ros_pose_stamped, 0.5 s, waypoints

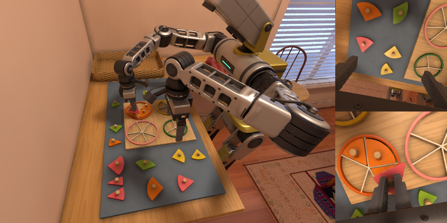R 517 -48 932, -13 1 -99, 8 100 0, 12. L 400 238 1076, 0 0 -100, 0 -100 0, 110. Base. Camera 531 640 1497, -19 -73 -66, -97 22 4
right_pose: {position: {x: 0.5170, y: -0.0477, z: 0.9324}, orientation: {x: -0.040, y: -0.997, z: -0.002, w: 0.063}}
right_gripper: {position: 0.0119}
left_pose: {position: {x: 0.3997, y: 0.2384, z: 1.0763}, orientation: {x: 1.000, y: 0.000, z: 0.000, w: 0.000}}
left_gripper: {position: 0.1100}
base: {forward: 0.0000, left: 0.0000, turn_left: 0.000}

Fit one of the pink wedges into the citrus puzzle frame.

right_pose: {position: {x: 0.4889, y: 0.0139, z: 0.9281}, orientation: {x: -0.396, y: -0.916, z: -0.024, w: 0.057}}
right_gripper: {position: 0.0003}
left_pose: {position: {x: 0.3997, y: 0.2384, z: 1.0765}, orientation: {x: 1.000, y: 0.000, z: 0.000, w: 0.000}}
base: {forward: -0.0002, left: 0.0000, turn_left: 0.000}
